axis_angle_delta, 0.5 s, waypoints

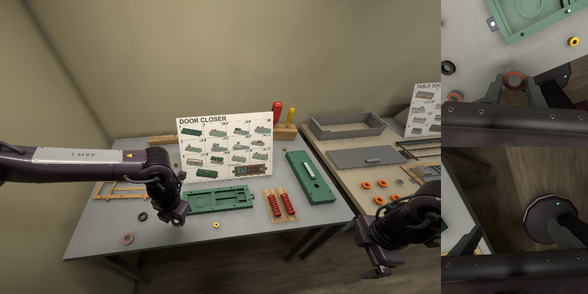R 255 -420 112, 0 0 -100, -98 18 0, 110. L 405 122 90, 0 0 -100, -48 -88 0, 36. Base. Head -5 45. Camera 135 -9 696, 71 -6 -70, -8 -100 0

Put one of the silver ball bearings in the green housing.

right position: 0.0 0.0 0.0
left position: -0.1 0.0 0.0; gripper: 0.0
base: 10.7 -0.2 1.5
